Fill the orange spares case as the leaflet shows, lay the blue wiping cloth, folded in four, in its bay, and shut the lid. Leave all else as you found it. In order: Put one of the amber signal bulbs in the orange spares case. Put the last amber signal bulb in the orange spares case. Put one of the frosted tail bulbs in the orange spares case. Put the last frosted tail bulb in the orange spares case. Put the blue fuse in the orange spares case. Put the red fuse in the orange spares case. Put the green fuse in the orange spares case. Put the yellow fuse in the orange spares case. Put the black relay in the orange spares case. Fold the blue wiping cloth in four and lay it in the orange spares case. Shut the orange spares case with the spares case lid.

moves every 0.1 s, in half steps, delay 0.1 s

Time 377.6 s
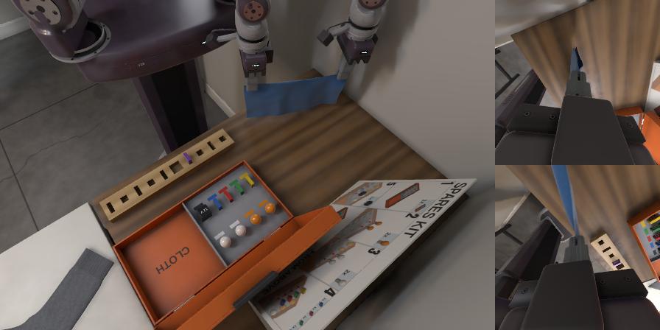C561 R501640385500600500516500401002e465523384 L561641395499600500515500401002e535519408

hold
hold
hold
hold
hold
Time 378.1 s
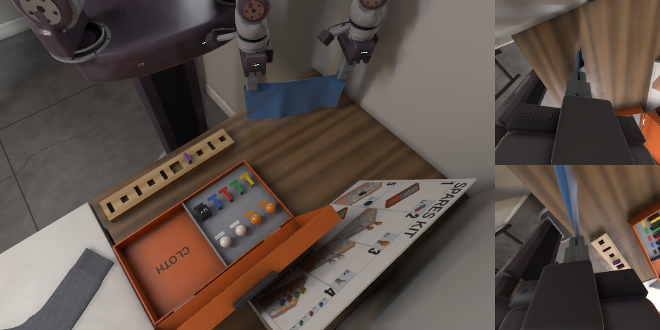C561 R501640385500600500516500401002e465523384 L561641395499600500515500401002e535519408

hold
hold
R498518499 L497518498499500497500
R500538493 L500538493
R502550478 L504550479
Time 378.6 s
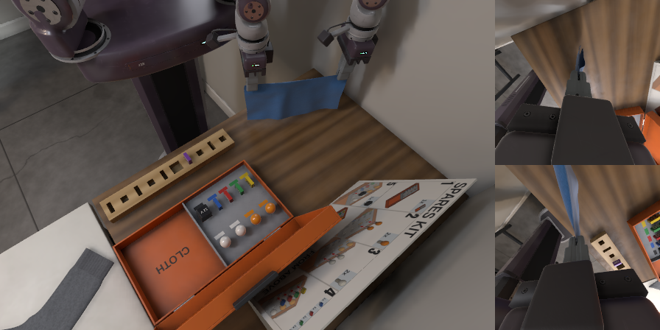C561 R501642385500600500516500401002e466524384 L561642395500600500515500401002e536520407

R506554464 L506552464
R507552453 L507550453
R506546448 L509546447
R504544447 L507544446
R506546448 L506544448
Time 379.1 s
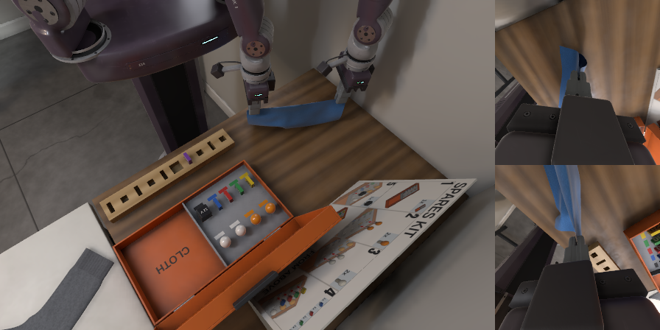C561 R503656375499600501516501401002e473535377 L563656385500600501515501401002e543532397

R506546448 L506544448
R507544446 L509544447
R509544447 L509542447
R508542449 L508540449
R505532454 L506532455
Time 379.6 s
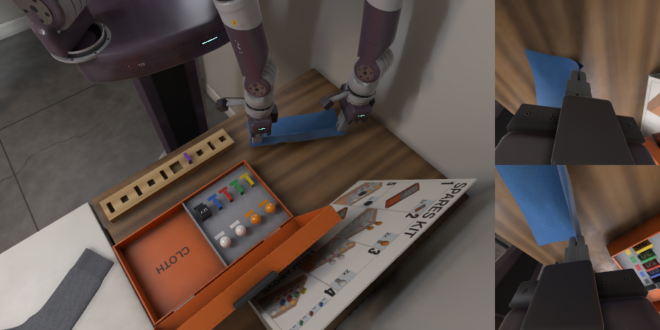C561 R505668361499600501516501401002e478547367 L565669371500600501515501401002e545546387

R502522462 L505520461
R503514469 L504512467
R503508472498500499514 L502508473498500499514
R500504484 L500502484
R499500495
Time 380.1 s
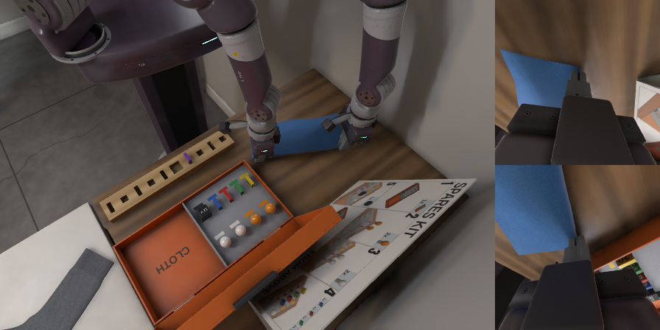C561 R507675351500600500516500401016e479554360 L567675361500600500515500401014e545554381

hold
hold
hold
hold
R499484490 L499484490
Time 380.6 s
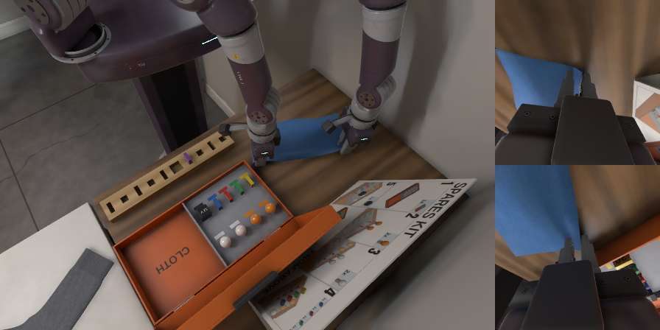C561 R507675350500600500516500401016e479554359 L567675360500600500515500401016e545554381

R501468482 L500468484
R502450485501496498500 L498450492500504500500
R502444492500492500500 L492442509500508500500
R508454491500480500500 L483454527500518500500
R513474487500470500500 L476474539500530500500
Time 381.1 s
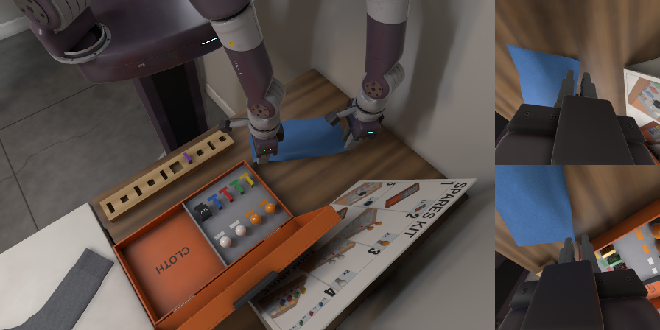C561 R508664347500600500520500402016e476547358 L566665359501600499510499401016e542547382

R519488484500466500500 L472488542502534501500
R521494485500464500500 L472494539502534501500
R521496489500464500500 L469496535500534500500
R521496492500466500540 L468496534500534500540
R524496496498466499540 L466496533503534499540
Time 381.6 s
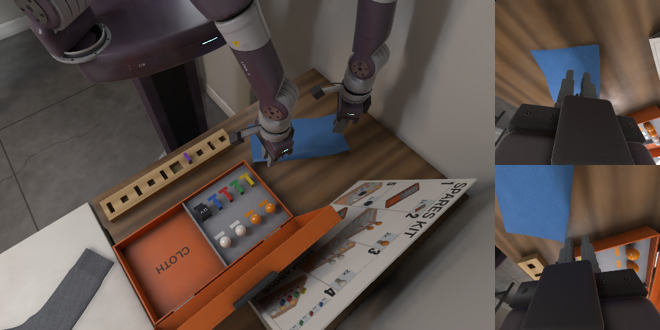C561 R514662343500600501551501414016e476547357 L559663370500600499479499402022e540540387

R524496496498466499540 L467496531503534499535
R524494498498466499517 L467496527500534500500
R525494501500466500500 L467496524500534500500
R526496504500466500500 L466494521500534500500
R525496506501466498500 L465494519500534500500
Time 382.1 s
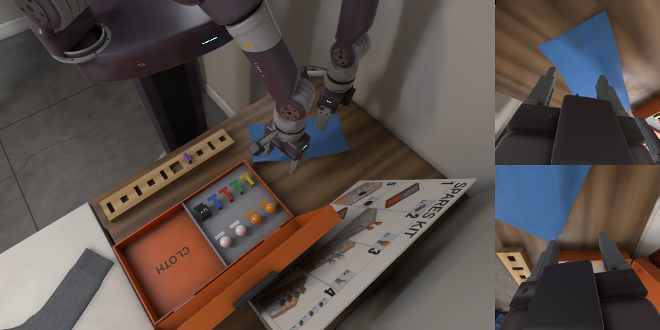C561 R521661342499600500575501434072e478550357 L551662377501600499449500414072e538536389

R524494507499466497500 L466496517502534501500
R522496511498464499500 L466496514502534501500
R522496514500464500500 L467496512500534500500
R523496516500466500500 L468496511500534500500
R523494516499466497500 L469496509500534500500
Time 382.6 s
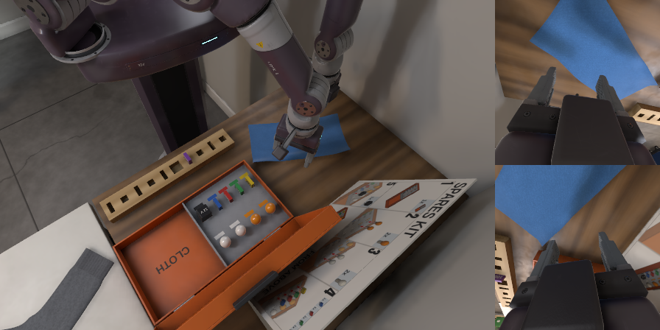C561 R528661345499600500593501463072e480554359 L543661381500600499424500435072e535534389

R519496519501466498500 L471496506500532500500
R520494521501466498500e504510505 L469496505500534500500e493496489
R519494523498466499500e508510514 L472496504500534500500
R516496524498466499500e508510514 L475496503502534501500
R512496526500466500500e508510514 L477496500500532500500
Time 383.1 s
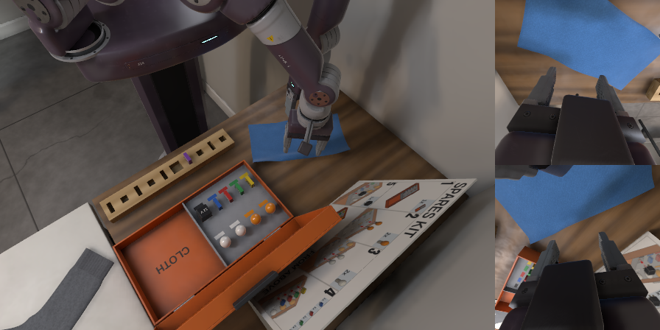C561 R534660350499600500600500494072e483557363 L536660383500600499407500462072e532533387

R512494523501468498500e505504515 L478496501500530500500
R508496521501474498500e503504511 L482496499500526500500e492498493
R504496512500486500500e500504507 L488496500500516500500e497498493
Re502504501 Le502500497
L497500501
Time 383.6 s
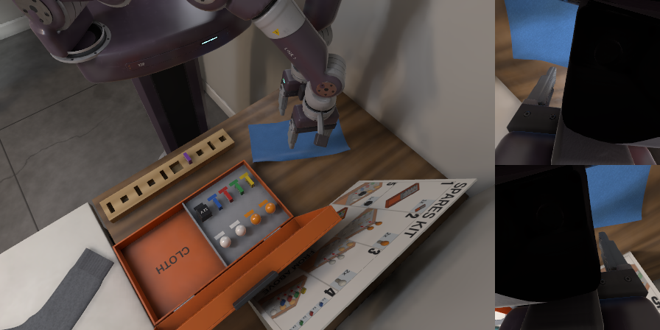C561 R537659354499600500599501516072e484558366 L532659382500600499401500484072e529532387

R497498501
R497502501 L497500501
R499514502 L500512500
R501528503 L502528497
R501542503 L504544493
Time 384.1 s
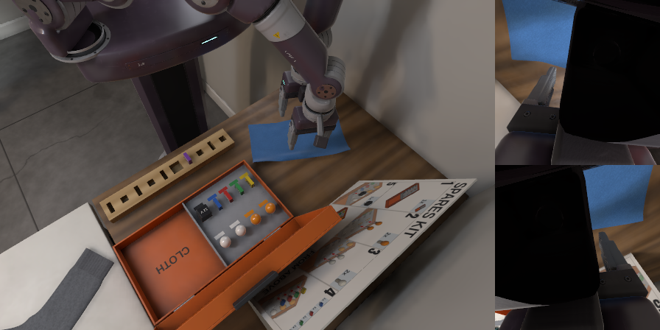C561 R537661355499600500599501516072e484560366 L532662382500600499401499483072e530533386

R501550503 L504550493
R501546503 L502544497
R501536503 L501536498
R498528503 L498528499
R496524502 L496522502
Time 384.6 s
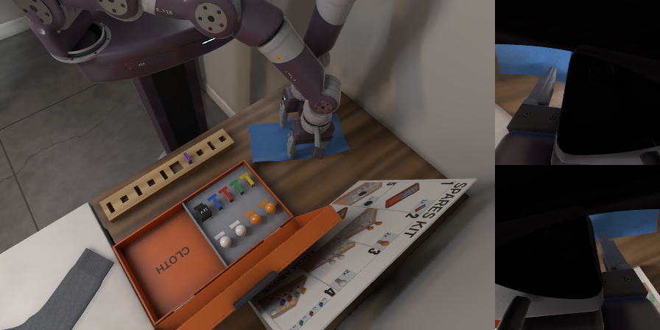C561 R538673355499600500599501516072e486571366 L534674381499600500401499483072e534545381

L497512501
R497502501
hold
hold
R497498501
R497502501 L497500501
